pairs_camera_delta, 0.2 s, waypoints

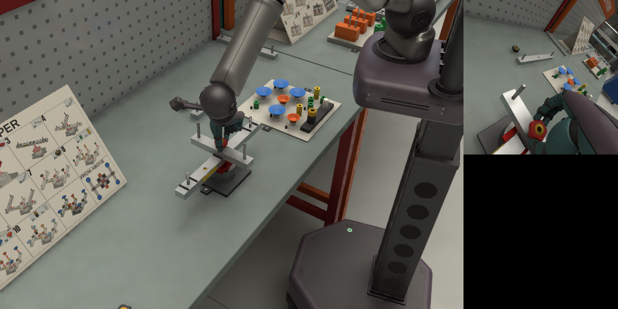R -27 -33 1242, 0 76 65, 16 -65 75, 26, tips 14 24 124, 24 66 125, 6 65 125, -10 43 56, -22 41 51. Base. Camera 909, 0 -76 -65

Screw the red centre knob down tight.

position x=-1 y=+1 z=-2 rotation rx=-0.1 ry=+21.4 rz=+17.7 grip=-14 thumb thumb_x=+1 thumb_y=+5 thumb_z=-1 index index_x=-1 index_y=-3 index_z=-1 middle middle_x=+0 middle_y=-2 middle_z=-1 ring ring_x=+0 ring_y=-1 ring_z=+0 little little_x=+1 little_y=-1 little_z=+1 | base forward=+0 left=+0 turn_left=+0.0
